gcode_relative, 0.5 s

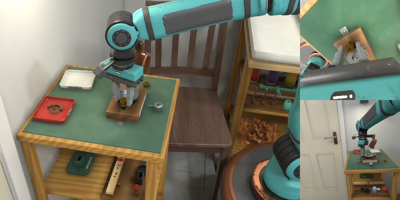R 681 61 906, 0 0 -100, 89 -46 0, 33. Camera 592 865 1523, 1 -79 -61, -100 -4 3

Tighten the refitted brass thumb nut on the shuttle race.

G91 G1 X-0.8 Y0.4 Z-0.6 A-0.1 B-0.2 C59.0 S33.4
